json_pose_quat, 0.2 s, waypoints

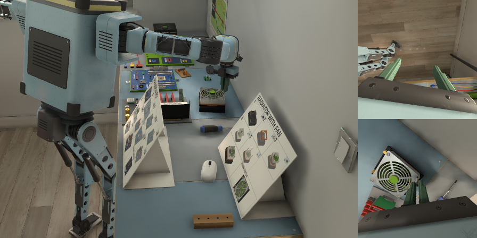R 466 -477 122, 0 -1 -100, -4 -100 1, 8. L 241 419 263, 0 1 -100, 91 41 1, 82. Base. Camera -1086 -1296 1021, 70 49 -53, 58 -81 2
{"right": {"position": [0.466, -0.477, 0.122], "rotation": [0.003, 1.000, -0.018, -0.002], "gripper": 0.008}, "left": {"position": [0.241, 0.419, 0.263], "rotation": [0.002, -0.545, -0.839, -0.007], "gripper": 0.082}, "base": [0.000, 0.000, 0.000]}

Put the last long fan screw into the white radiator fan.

{"right": {"position": [0.465, -0.478, 0.119], "rotation": [0.000, 1.000, -0.014, 0.000], "gripper": 0.000}}
